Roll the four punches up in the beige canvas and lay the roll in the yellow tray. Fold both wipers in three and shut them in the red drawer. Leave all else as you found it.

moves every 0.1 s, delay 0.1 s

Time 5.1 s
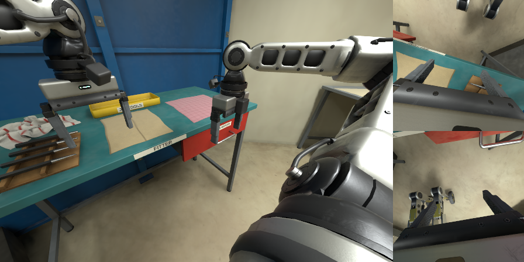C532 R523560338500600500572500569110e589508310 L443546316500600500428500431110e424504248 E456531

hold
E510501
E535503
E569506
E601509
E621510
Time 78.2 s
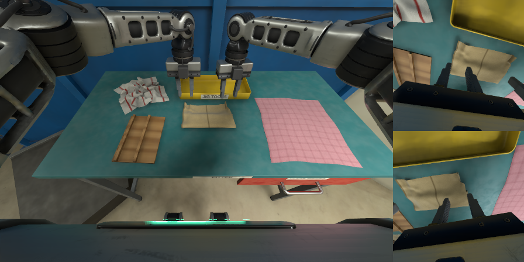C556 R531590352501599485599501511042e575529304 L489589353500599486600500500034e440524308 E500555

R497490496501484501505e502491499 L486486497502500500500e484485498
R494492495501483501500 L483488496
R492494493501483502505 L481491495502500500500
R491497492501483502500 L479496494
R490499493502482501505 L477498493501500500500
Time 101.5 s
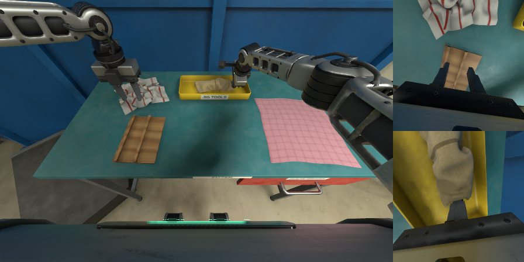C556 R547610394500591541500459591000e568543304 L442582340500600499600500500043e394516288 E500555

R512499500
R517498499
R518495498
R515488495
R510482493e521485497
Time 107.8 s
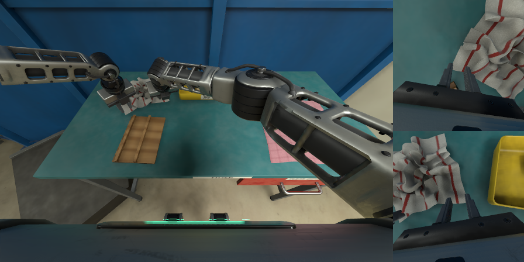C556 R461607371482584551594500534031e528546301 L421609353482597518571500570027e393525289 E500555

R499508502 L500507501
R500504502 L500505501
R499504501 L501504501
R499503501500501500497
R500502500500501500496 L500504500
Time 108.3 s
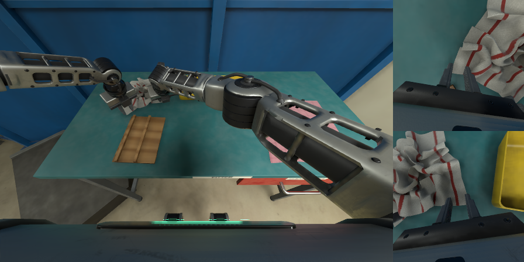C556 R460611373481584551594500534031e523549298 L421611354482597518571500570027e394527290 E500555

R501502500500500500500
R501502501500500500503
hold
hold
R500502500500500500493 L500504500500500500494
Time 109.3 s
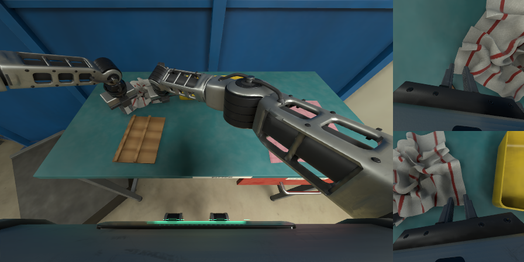C556 R460611373481584552594500534020e524549298 L421611354482596519571500570018e394527290 E500555

hold
R500502500500500500500
R500502500500500500494 L499504499500500500494
hold
hold
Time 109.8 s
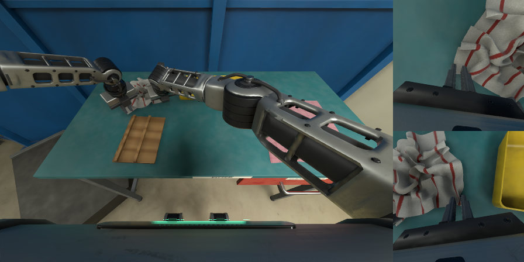C556 R460611373481584551594500534014e523549298 L421611354482597519571500570013e394528290 E500555

hold
R501502501500500500496 L499504499499500500497
L499504499499500500497
hold
hold
R501502500499500500497 L499504500500500500497
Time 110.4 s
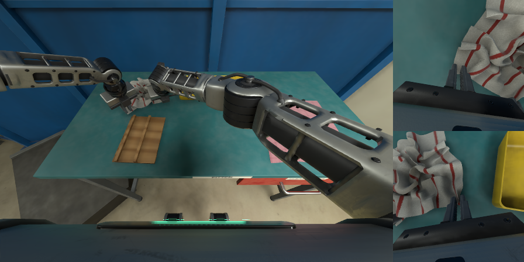C556 R460611373481584552594500534009e523549298 L421611354482597519571500570010e394528290 E500555

Le502499502
R500502501500500499504
R500502501
hold
hold
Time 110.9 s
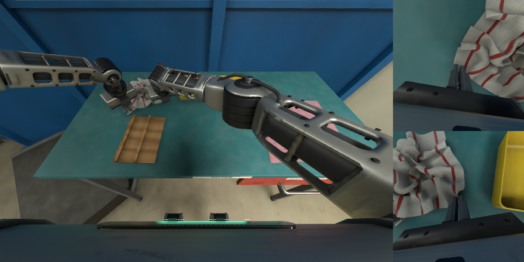C556 R460611373482584552594500534005e523549298 L421611354482597519571499570004e394527291 E500555

R500502500499501500495 L499504499499500500495
hold
R500502500500500500500
hold
hold
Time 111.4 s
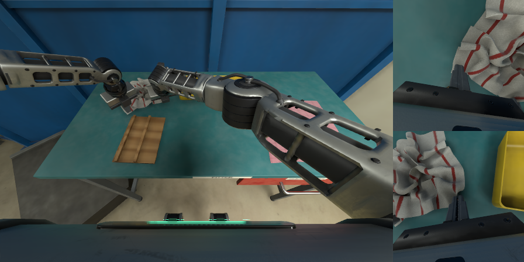C556 R460611373482584552594500534002e523549298 L421611354482597519571499570000e394527291 E500555

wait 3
L499500499
L499497500499500500512
L501498501496501497500
L503499503493503494511
L504501503492504492500
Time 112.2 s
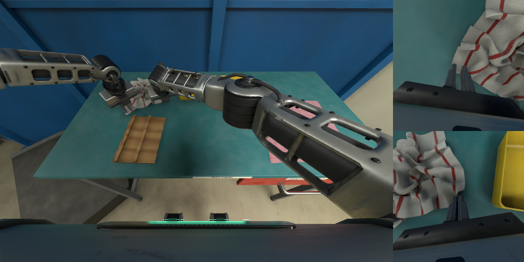C556 R460611373482584552594500534002e523549298 L422611354485598515572500569023e394527290 E500555

L505501503492504491512
L505501503491504492500
L504501503492504493500
L502502502495502495500
L500504501
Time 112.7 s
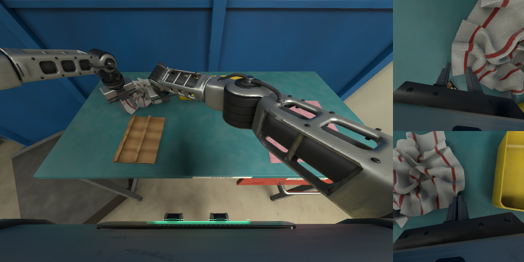C556 R460611372482584552594500534002e523549298 L424611356500600501577500564035e397530293 E500555

L500505500
L500505500
hold
hold
L500504500502500498500
L500504500503500496494
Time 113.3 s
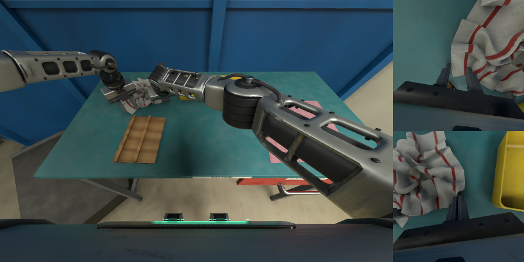C556 R460611373482584552594500534002e523549298 L424612356501600500577499564035e398531294 E500555

L499504499503500496500
hold
hold
hold
L500505500499500500496
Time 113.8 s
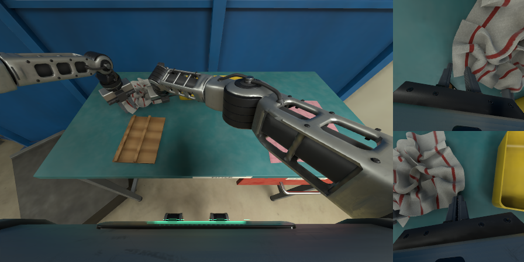C556 R460611373482584552594500534002e523549298 L424612356505600504577494564029e395532291 E500555

hold
hold
hold
L500505500500500500496
hold
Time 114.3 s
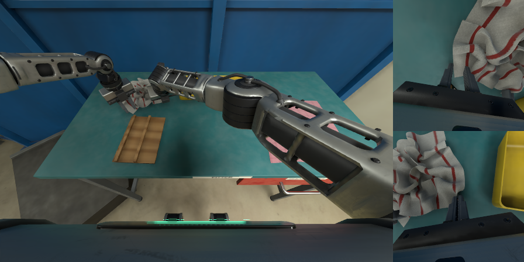C556 R460611373482584552594500534002e523549298 L424612356504600504577494564025e396532292 E500555

hold
L500504500500500499500
L500504500500500499495
hold
hold
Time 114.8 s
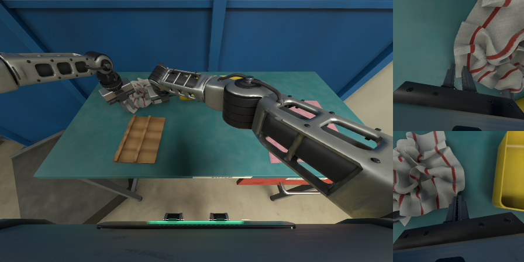C556 R460611373482584552594500534002e523549298 L424612356505600504577494564017e396532292 E500555

hold
L500504499500500500495
hold
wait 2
L500504500499500500497
hold
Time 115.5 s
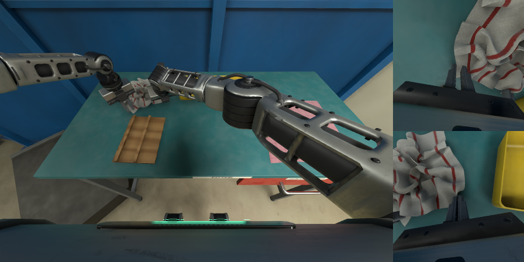C556 R460611373482584552594500534002e523549298 L424612356505600504577494564012e395532291 E500555

hold
hold
L500504500500500500497
hold
L500504499500500500507
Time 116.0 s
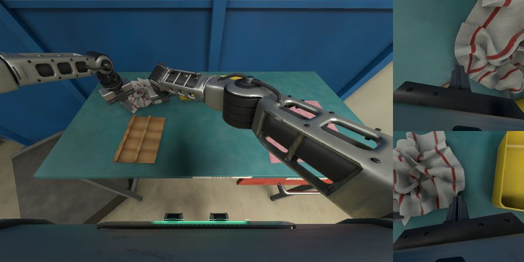C556 R460611373482584552594500534002e523549298 L424612356504600504577494564000e396532292 E500555

hold
hold
hold
L500504499500500500495
hold
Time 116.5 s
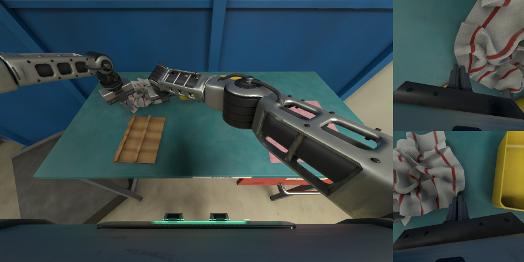C556 R460611373482584552594500534002e523549298 L424612356505600504577494564004e396532292 E500555

hold
hold
L500504500499500500500
hold
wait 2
L500504499498500502500
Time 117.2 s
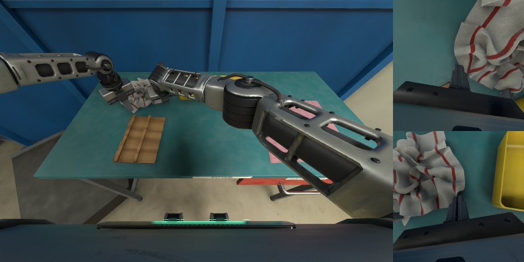C556 R460611373482584552594500534002e523549298 L424612356505600504577494564000e396532292 E500555

L500504499496500504500
L500503500496500505500
R501502500 L500503500496500505500
R502499499499501500500
R505495498498502500500
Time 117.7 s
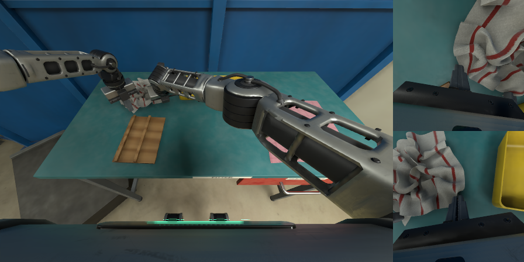C556 R460611373482584552594500534002e523549298 L424612356499600499577502564000e399531294 E500555

R507491496498503499500
R508489494498504499500
R511489492498505499500e519489509
R514490490497505500500
R517494488497505500500
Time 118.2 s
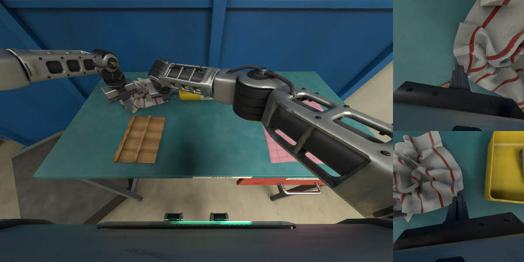C556 R463607370485585550596500529002e530546302 L424612356498600498577503564000e400531295 E500555

R518497486496506499500
R519500485496506499500
R519500485497506499500
R518500486497506499500
R517500487497505499500
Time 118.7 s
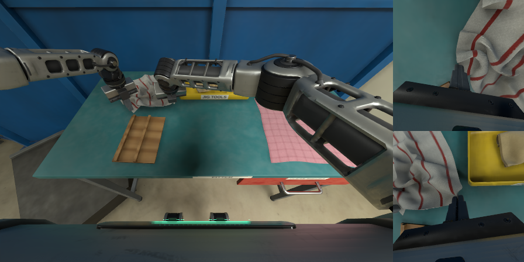C556 R474604362491588546598501518002e542543305 L424611356498600498577503564000e400531294 E500555

R515500489497505499500
R514501490497504499500
R511501491498503500500e510495502
R509501494499503500500e509496501
R504500497
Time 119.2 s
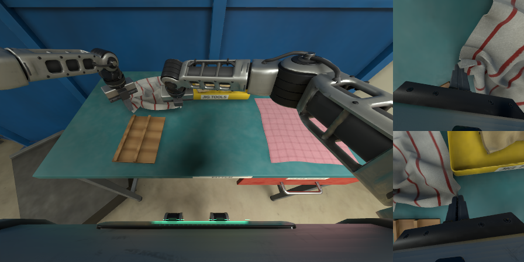C556 R481604356496590543600500510002e550542306 L424611356498600498577503564000e400531294 E500555

hold
hold
R500501500
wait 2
R496500501 L499500499
R493500501 L499497499499499501500
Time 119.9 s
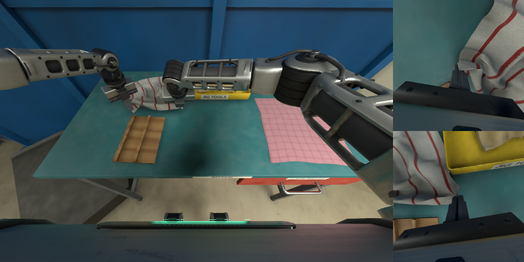C556 R483604355496590543600500508002e551541306 L424611356498600498577503564000e400531294 E500555

R491500501 L501497499501494500500
R492500501 L504498498502488498500
L503500497503485498500
L503500498503484498500
L504500498503484498500e495496497
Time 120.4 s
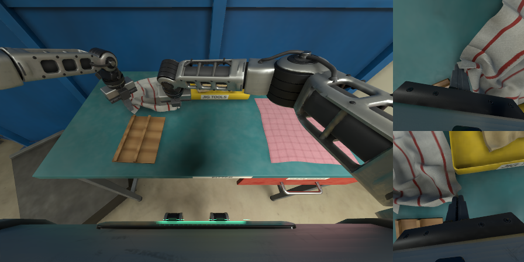C556 R479604355497590542600500508002e547542306 L425611355500600500567500574000e398530293 E500555

L504500498503485498500e495496497
L504500498503485498500e496497496
R499501500 L503501498502486498500e495499495
L502503498501491498500
L501506499
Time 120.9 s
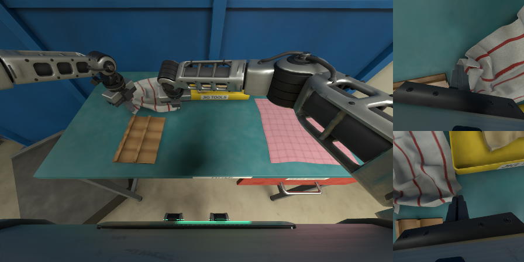C556 R479604355496590543600500508002e547542306 L427611354502600506543494590000e395529291 E500555

L501504502
L501503503500501500510
L502503504500501500509
L502503503500500501506
L502503504
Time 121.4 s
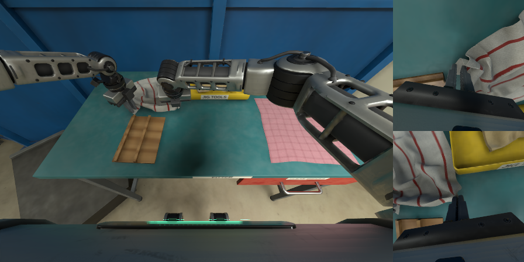C556 R479604355496590543600500508002e547542306 L428611355503600506541493591008e396530292 E500555

L501503504500500500508
L501503504
L501503504500501500507
L502503505
L502503504500500500508
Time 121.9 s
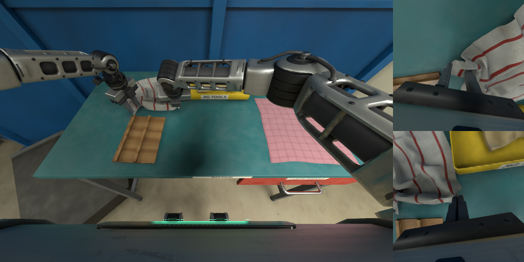C556 R479604355496590543600500508002e547542306 L428611357503600506541493591031e398530293 E500555

L501503503500500500500
hold
L500504500497501502500
L500505500494501503500
L500505500495500502500
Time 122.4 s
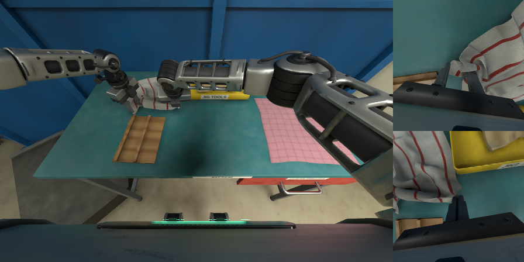C556 R479604355496590543600500508002e547542306 L429611358502600504541495591039e400530295 E500555

L500505500
hold
hold
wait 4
R499501501
hold
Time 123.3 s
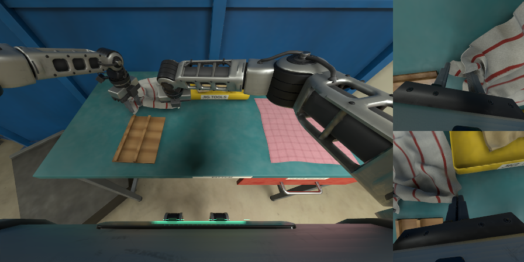C556 R479604355496590543600500508002e547542306 L429612358500600500541500591039e402531296 E500555

hold
R500500501
hold
L500505500500500500493
L500505499
L500505498499501500495
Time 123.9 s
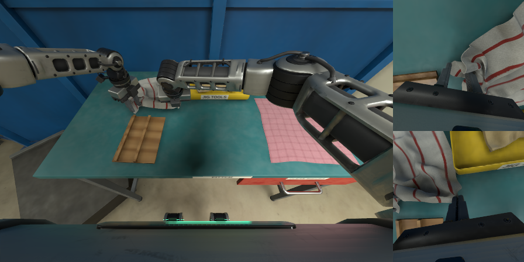C556 R479604356496590543600500508002e547542306 L429612358500600500540499591032e402531296 E500555

L501505498
L501504498500500500494
L501504497500500500500
L500504497499500500495
L501504497
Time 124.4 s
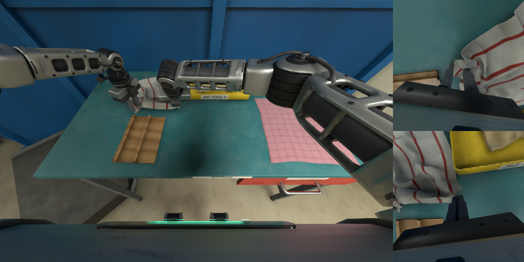C556 R479604356496590543600500508002e547542306 L429612358500600500541500591019e402531296 E500555

L501504497500501500495
hold
L500504497499500500496
hold
L501504497499500500497
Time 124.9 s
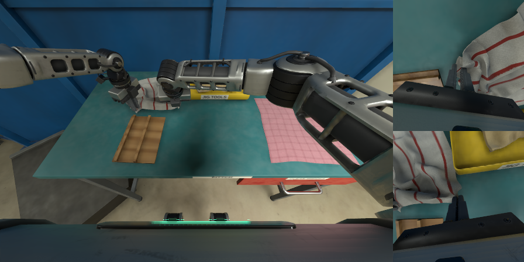C556 R479604356496590543600500508002e547542306 L430612357500600500541499591010e401531296 E500555

hold
L500504497500501500495
L500504497
L501504497
hold
